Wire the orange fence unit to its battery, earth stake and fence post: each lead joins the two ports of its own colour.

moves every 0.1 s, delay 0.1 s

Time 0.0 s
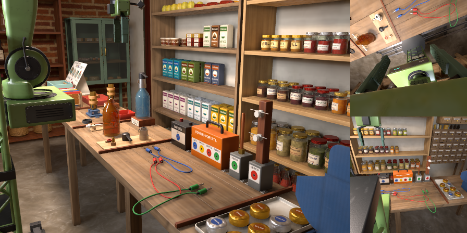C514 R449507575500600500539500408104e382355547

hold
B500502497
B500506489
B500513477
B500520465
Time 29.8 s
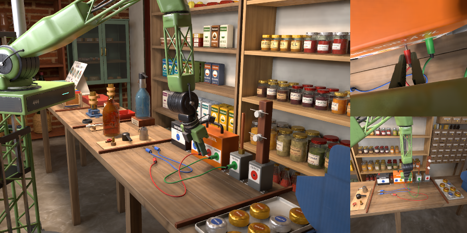C514 R531617559535592520550500413013e488446551

R515500507
R511500505
R508500504
hold
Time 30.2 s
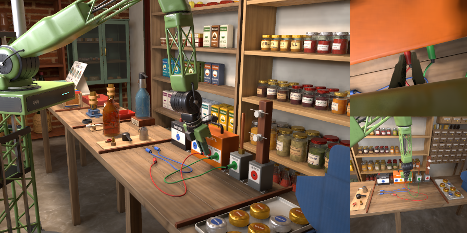C514 R533617560534592520550500413013e489446553

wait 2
R504500502
R502500500
R500500500
R500500500501500499512
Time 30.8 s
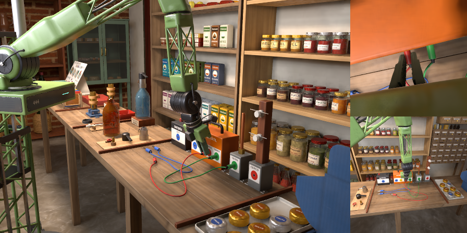C514 R533617560535591520550500413013e489446553

hold
hold
hold
hold
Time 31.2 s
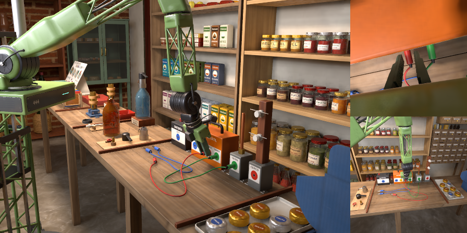C514 R533617560536591520549500413026e489446553

hold
R497494499
R494488497500499500500
R488484497500496500500
R482485498500492500500
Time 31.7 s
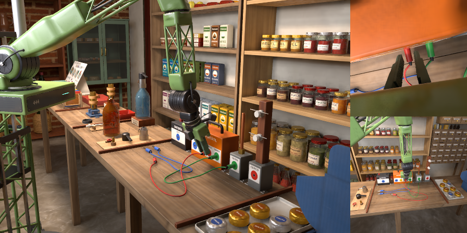C514 R532615559536591521550500413026e487444552

R478490501500488500500
R476496503500484500500
R475500505500482500500
R474501505501481500500
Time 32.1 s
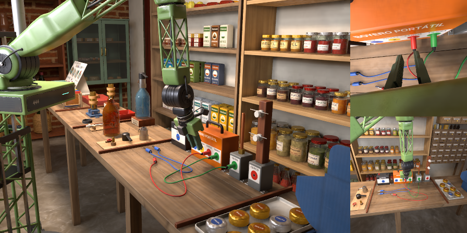C514 R523611560532591526564500423026e484439548

R473501506501480500500
R473502506500480500500
R473502506500481500500
R473502505500481501500
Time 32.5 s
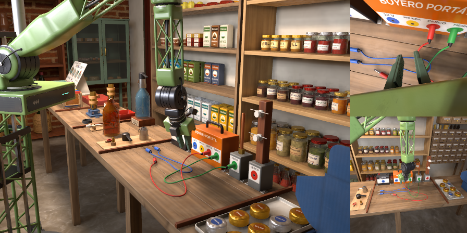C514 R512611562524591534583499444026e482439545

R474502505500481501500
R474502505501481500500
R473502505501481500500
R473503505500481500500
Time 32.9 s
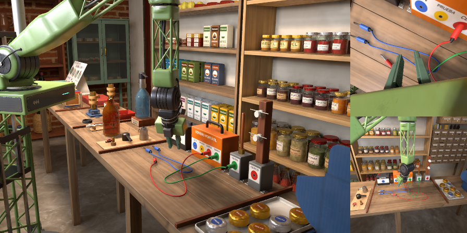C514 R500612564513591540595500470026e482439542

R474503506500481500500
R474503505500481501500
R475504504500481501500
R477505504500483500500
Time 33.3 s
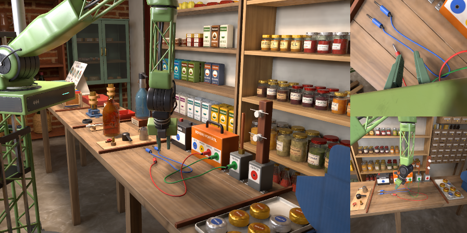C514 R489613566501591542600500498026e482440542

R483508503500488500500
R489510502500492501500
R494509502
R498505501500499500500
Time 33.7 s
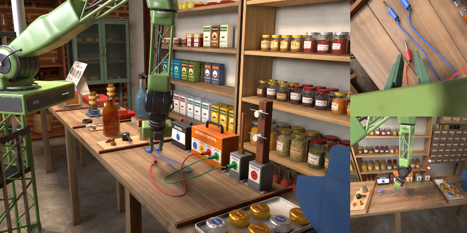C514 R482616568493591542599500517026e484443542

hold
hold
R500506500
R500512500
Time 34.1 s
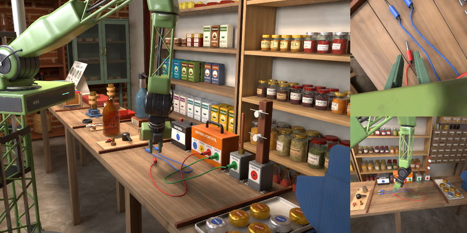C514 R481617568493591541598500518026e485444542

R500518500
R500520500
R500518500
R500514500
